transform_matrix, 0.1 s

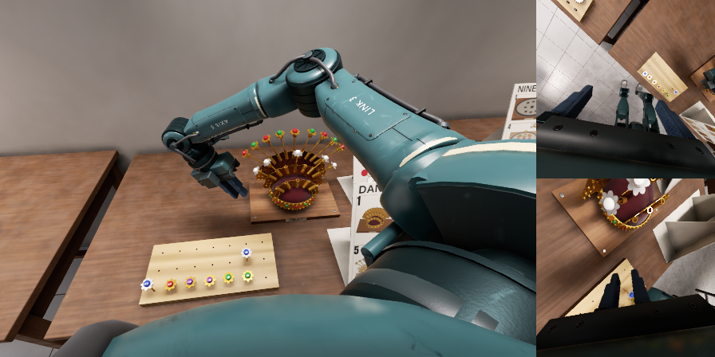R 462 -213 180, -35 -40 -85, -67 -53 52, 21. L 450 201 484, 0 0 -100, 0 -100 0, 110. Base. Head -36 46. Camera 95 -47 640, 57 -41 -72, -58 -81 0
right matrix: 0.658 -0.666 -0.350 0.462 -0.748 -0.530 -0.399 -0.213 0.080 0.525 -0.848 0.180; gripper: 0.021
left matrix: 1.000 0.000 0.001 0.450 0.000 -1.000 -0.001 0.201 0.001 0.001 -1.000 0.484; gripper: 0.110
base: 0.000 0.000 0.000
head: -0.622 0.798

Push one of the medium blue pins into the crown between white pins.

right matrix: 0.568 -0.769 -0.293 0.445 -0.820 -0.494 -0.290 -0.204 0.078 0.405 -0.911 0.176
left matrix: 1.000 0.000 0.001 0.450 0.000 -1.000 0.000 0.201 0.001 0.000 -1.000 0.484
head: -0.620 0.796
